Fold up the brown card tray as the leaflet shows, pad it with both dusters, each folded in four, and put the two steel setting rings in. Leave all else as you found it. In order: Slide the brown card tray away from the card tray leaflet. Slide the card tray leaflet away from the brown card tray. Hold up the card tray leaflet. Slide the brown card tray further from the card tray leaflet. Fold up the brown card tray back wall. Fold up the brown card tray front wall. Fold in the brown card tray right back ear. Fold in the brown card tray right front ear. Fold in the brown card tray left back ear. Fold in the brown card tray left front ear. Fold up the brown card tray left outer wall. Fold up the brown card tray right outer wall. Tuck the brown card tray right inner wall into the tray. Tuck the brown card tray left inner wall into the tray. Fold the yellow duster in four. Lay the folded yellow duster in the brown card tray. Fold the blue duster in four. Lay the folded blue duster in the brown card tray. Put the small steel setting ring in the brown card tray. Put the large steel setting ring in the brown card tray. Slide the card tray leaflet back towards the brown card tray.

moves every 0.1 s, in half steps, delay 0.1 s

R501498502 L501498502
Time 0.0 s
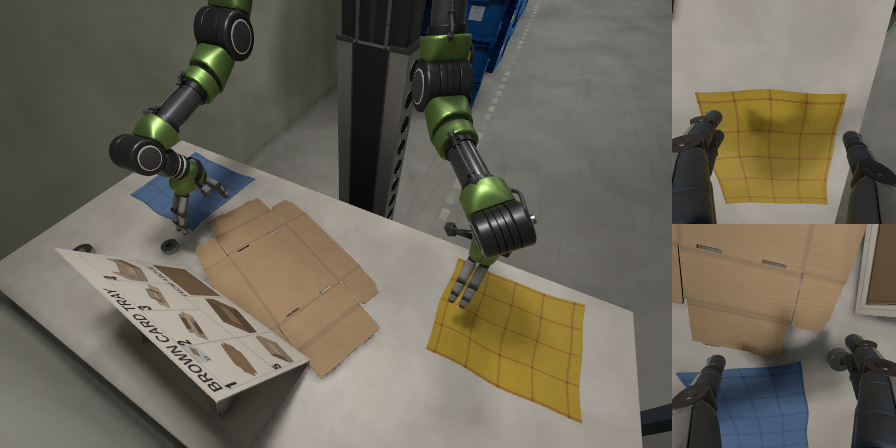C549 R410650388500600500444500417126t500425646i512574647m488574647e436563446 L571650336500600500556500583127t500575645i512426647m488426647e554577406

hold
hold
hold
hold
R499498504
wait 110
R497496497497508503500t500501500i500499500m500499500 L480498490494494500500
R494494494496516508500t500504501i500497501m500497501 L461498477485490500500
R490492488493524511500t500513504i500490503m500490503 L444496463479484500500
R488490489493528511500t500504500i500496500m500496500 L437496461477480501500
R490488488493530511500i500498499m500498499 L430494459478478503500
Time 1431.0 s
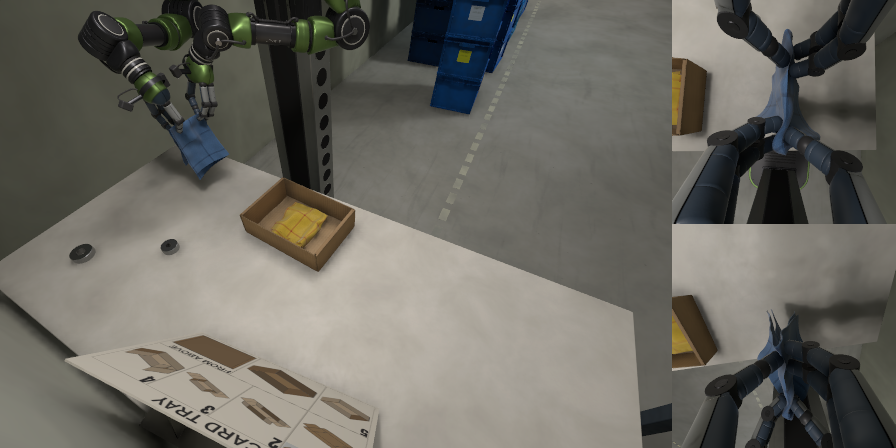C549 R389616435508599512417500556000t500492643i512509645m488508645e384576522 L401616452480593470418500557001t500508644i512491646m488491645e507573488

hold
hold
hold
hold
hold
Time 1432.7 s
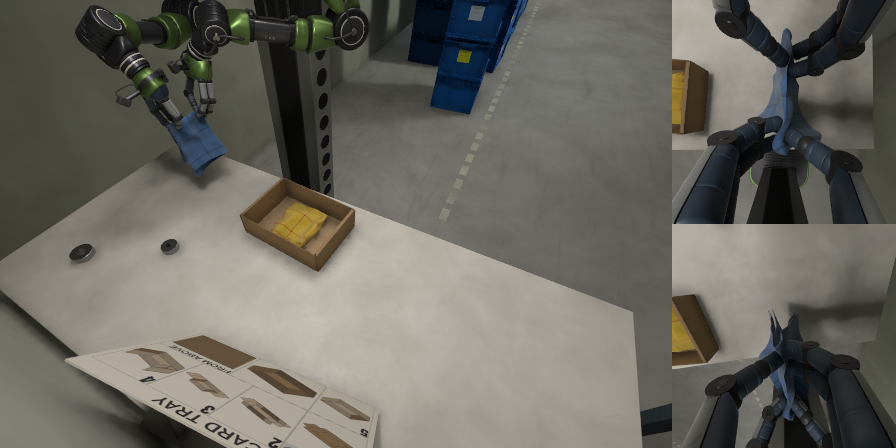C549 R389613435508599512417500556000t500492643i512509645m488508645e384576522 L401613453480593470418501557001t500508644i512490646m488491645e507573488

hold
hold
hold
hold
B500503500
B500510500
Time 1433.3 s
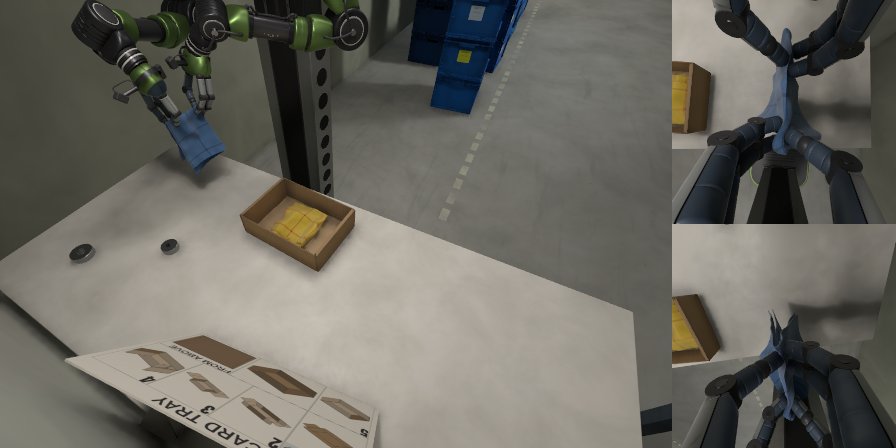C549 R389612435508599512417500556000t500492643i512509645m488508645e384576521 L401612453480593470418501557001t500508644i512490646m488491645e507573488

R503500501499500503500 B500519500
B500529500
B500537500
B500544500
B500550500
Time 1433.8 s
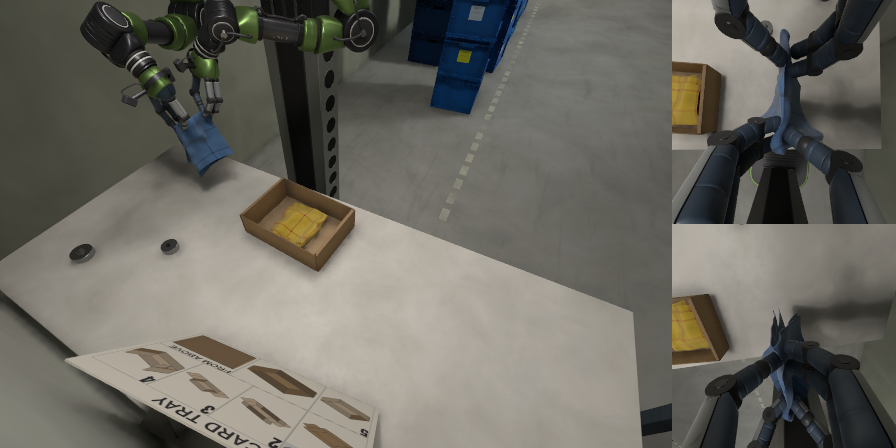C549 R400612428508599511417500556000t500492643i512509645m488508645e398576512 L412612445480593470418501557001t500508644i512490646m488491645e520573479

R501498502 B500556500
B500560500
B500563500
B500565500
B500567500
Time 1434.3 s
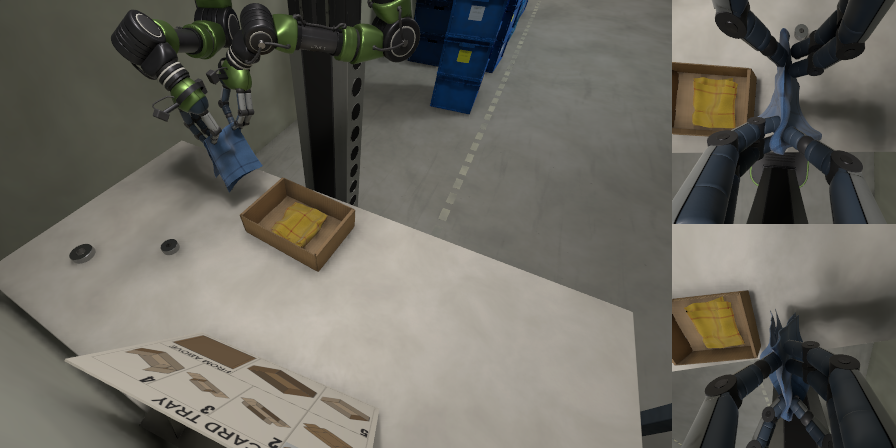C549 R425612410507599511417500556000t500492643i512509645m488508645e424576494 L437612428480593470418501557001t500508644i512490646m488491645e546573460

B500566500
B500564500
B500561500
B500557500
B500552500
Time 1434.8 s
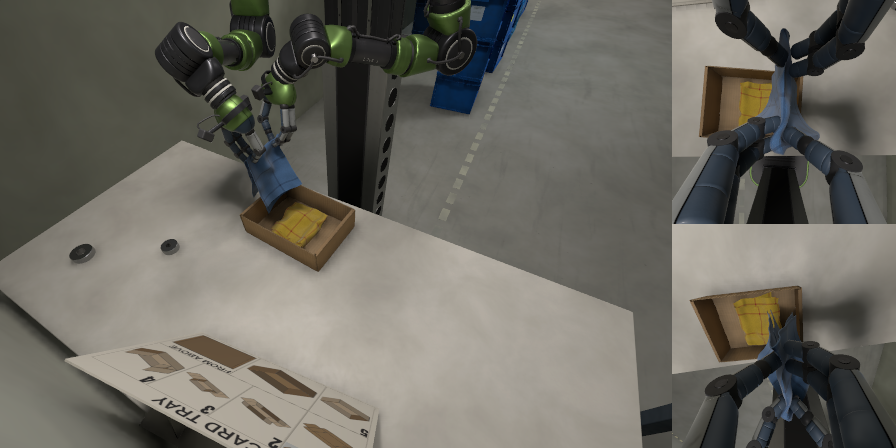C549 R454612390507599511417499556000t500492643i512509645m488508645e451576475 L465612408480593470418500557001t500508644i512490646m488491645e573573442

B500546500
B500538500
B500530500
B500522500
B500513500
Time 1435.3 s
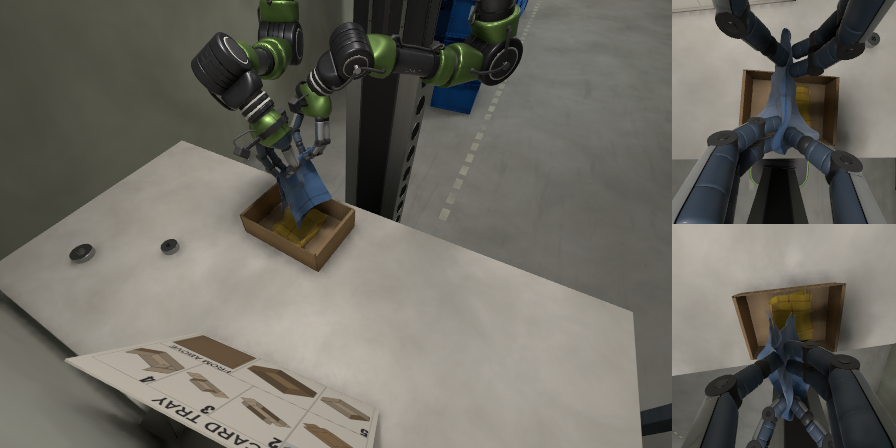C549 R471612378507599511417499556000t500492643i512509645m488508645e466576465 L483612396480593470418500557001t500508644i512490646m488491645e589573431

hold
hold
B500500500
hold
R503508501 L504508501
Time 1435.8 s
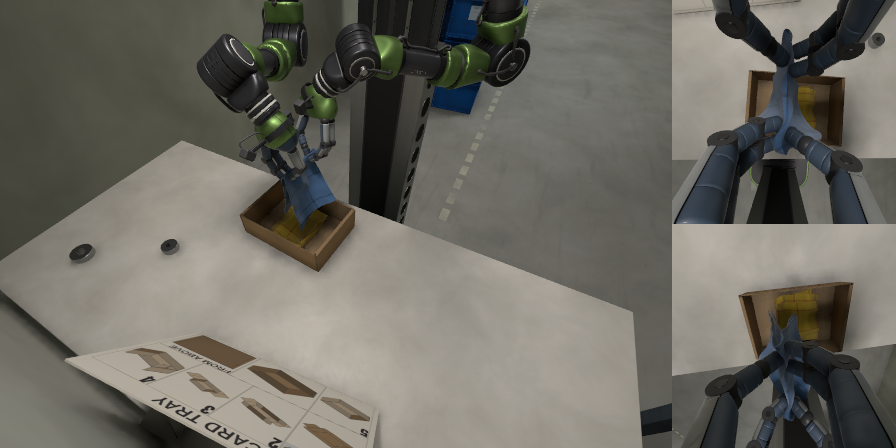C549 R472612378507599511417500556000t500492643i512509645m488508645e467576464 L484612395480593470418501557001t500508644i512490646m488491645e590573430

R503524501 L503524501
R499538504 L499538504
R496544508 L498544507
R496544508 L498542507
R498540507 L498540507
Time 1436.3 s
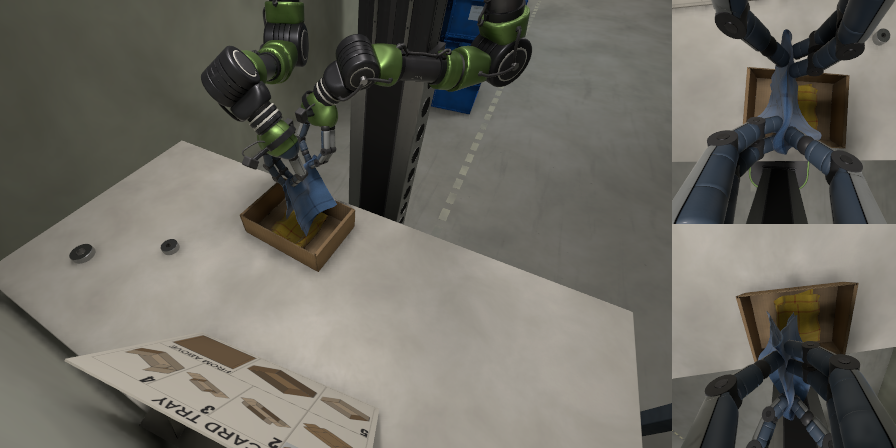C549 R472618378507599512417500556000t500492643i512509645m488508645e468576466 L484618395480593470418501557001t500508644i512490646m488491645e591573430

R499536504 L499538504502498499500
R501532504 L501534504
R506530498496502495500 L506530498499500496500
R513526494492500488500 L513526494493500490500
R521524487488500483500 L521522487489500485500
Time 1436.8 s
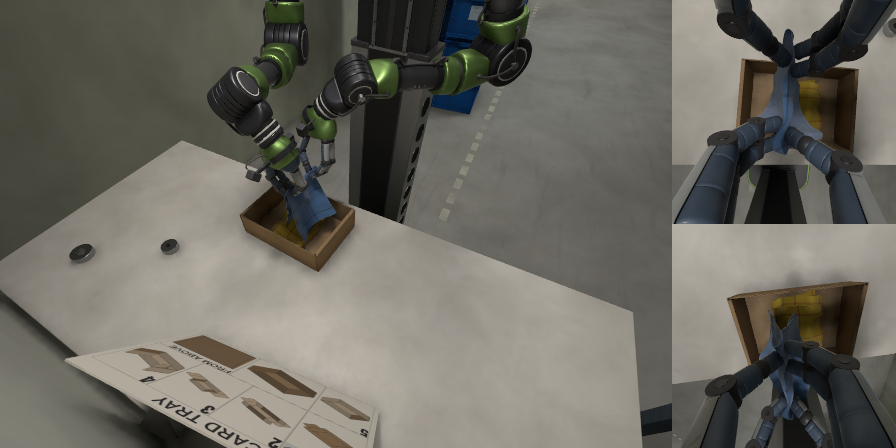C549 R472626378509599511417501556000t500492643i512509645m488508645e468576467 L484626395482594470417502556001t500508644i512490646m488491645e590573430

R530520482486500481500 L532520482486500481500
R533520479485500480500 L533520479485500480500
R531520480485500480500 L532520482485500480500
R519522488486500481500 L519520488488500483500
R506524498489502487500 L508524498489500487500
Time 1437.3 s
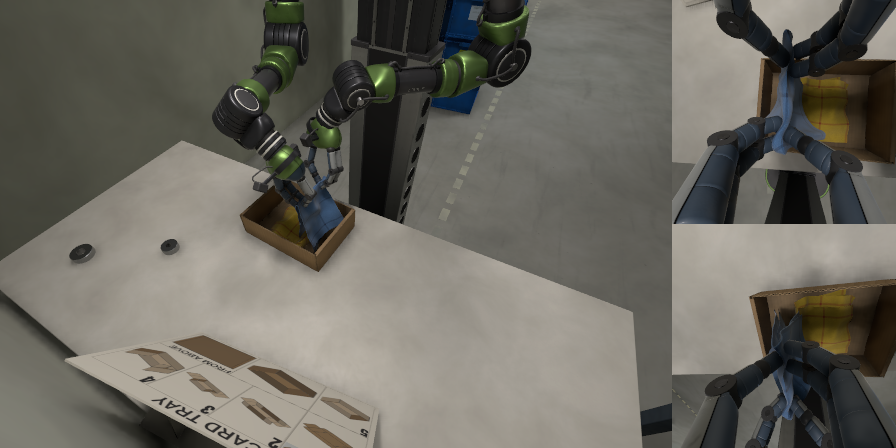C549 R478630374522598502418517555000t500492643i512508645m488508645e468576468 L490630392494592462419517555001t500508644i512490646m488491645e590573429

R494526508493500490500 L494526506493500490500
R485528513494500494500 L484528516494500494500
R478528517496500493500 L477528520496500495500
R473532521496500495500 L473530521496500495500
R470534524496500495500 L472534524496500495500
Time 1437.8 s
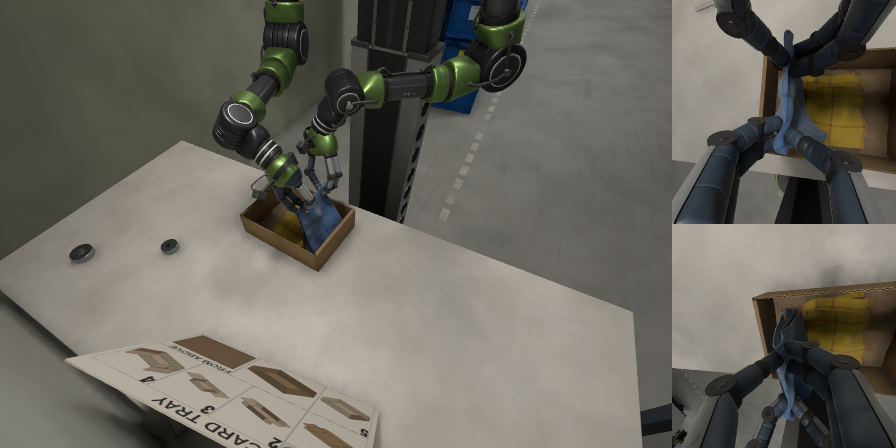C549 R477637375530595496421528554000t500492643i512508645m488508645e467577470 L488637393501590456420527554001t500508644i512490646m488491645e585575425

R466538525 L466538525
R463542529 L463542529
R458546532 L458544532
R456546535 L456546535
R456544533 L456544535t500497499i500503499m500503499
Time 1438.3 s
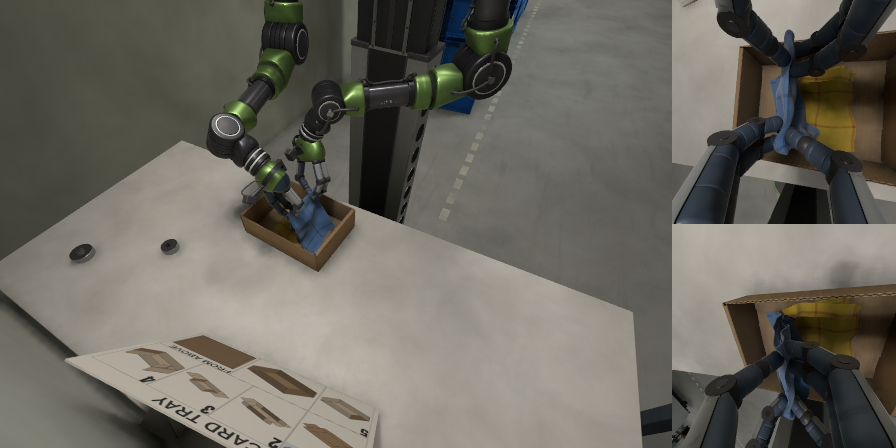C549 R468646381532594495421530554000t500492643i512508645m488508645e466577471 L480646398503589455421530554001t500508644i512490646m488491645e576577421

R460538532 L460538532t500496499m500504499
R465534528501500502500 L465532528t500495498i500505498
R468528525 L468528525t500498499i500502499m500502499
R469526522 L470526524m500502499
R471524522501500502500 L471524522503500501500
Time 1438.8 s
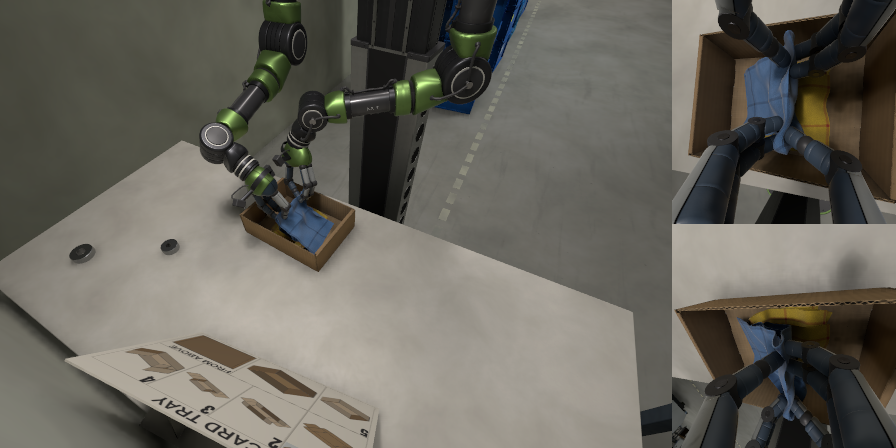C549 R460654387532595495421530554000t500492643i512508645m488508645e465577471 L471654404503589455421530553000t500508644i512491646m488491645e566578420

R473522521 L473522521
R474520519 L475520520
R476516518501500502500 L479518519501500502500
R480514517 L478514517
R482510516 L482510516
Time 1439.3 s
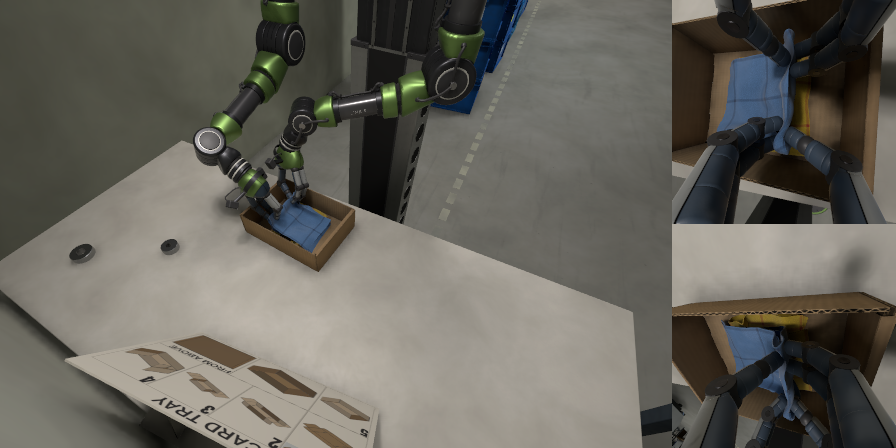C549 R454659391531595495421529554000t500492643i512508645m488508645e463577471 L465659408502590456421529554000t500508644i512491645m488491645e560578420

R487508512501500502500 L485506513
R492504507 L492504509503500501500
hold
L503500501
hold
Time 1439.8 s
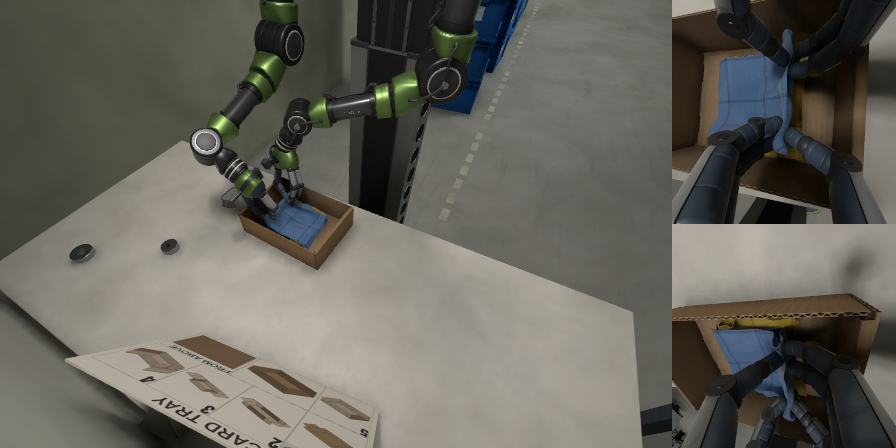C549 R451660393531595495421528554000t500492643i512508645m488508645e463577471 L463660410502590457420528554000t500508644i512491645m488491645e557578420

hold
hold
hold
L502498499
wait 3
R501498502503500501500 L503498501501500502500
R499498503503500503500t500505498i500496499m500496498 L501498502501500504500t500500501i500501500m500501500
R499496503504500505500t500498500i500502500m500502500 L499496503t500504501i500498501m500498501
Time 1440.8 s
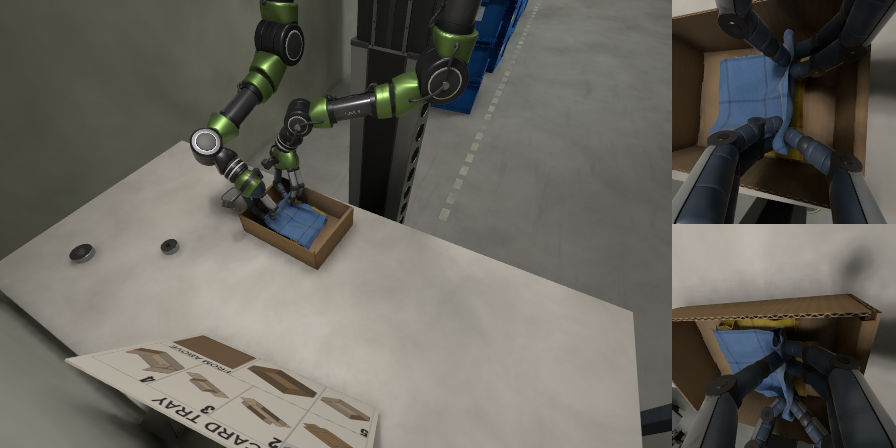C549 R451660393530595496421527554000t500492643i512508645m488508645e463577471 L463660410502590457420527554000t500508644i512491645m488491645e558578420

R499494503504500505500t500492502i500507501m500507501 L497494503502500506500t500508501i500494501m500494501
R497492505504500505500t500490502i500509501m500509501 L497492505504500505500t500509501i500493501m500492501
R495492506i500507501m500507501 L497492505504500505500t500505501i500495501m500495501
R495490506501500504500i500504501m500505501 L494490506t500504500i500496500m500496500
R494488506t500497500i500504500m500503500 L492488507501500504500t500503500i500497500m500497500
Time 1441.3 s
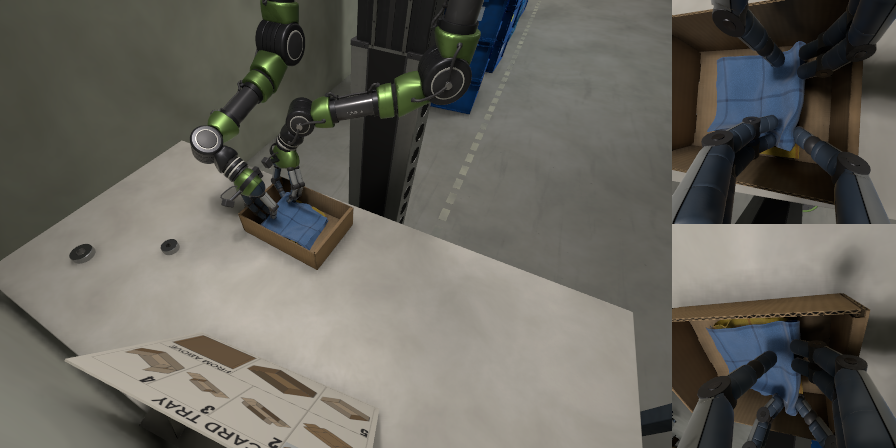C549 R450659393527596498420523555017t500482645i512516646m488516646e464577472 L462659410498591459419523555016t500517645i512484647m488484647e559578420

R492484507501500502500i500503500 L488484510i500497500
R490480509503500501500t500498500m500502500 L488480510t500502500m500498500
R491478511 L488476510501500502500
R490474509501500504500t500499500i500502500 L492474509503500501500t500501500i500498500m500499500
R490470509502500506500m500501500 L497470505505500503500t500501500i500499500m500499500
